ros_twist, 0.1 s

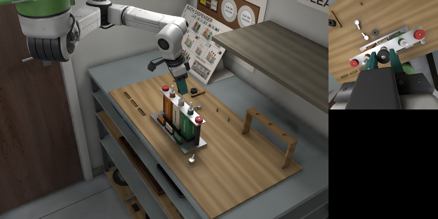R 767 -46 224, 25 -6 -97, -25 -97 0, 32. Base. Camera 154 -934 950, 41 68 -61, 86 -51 0

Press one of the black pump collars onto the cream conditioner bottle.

twist: {linear: {x: -0.005, y: 0.002, z: -0.045}, angular: {x: 0.00, y: 0.00, z: 0.00}}
gripper: {position: 0.023}
cmd_vel: {linear: {x: 0.000, y: 0.000}, angular: {z: 0.00}}
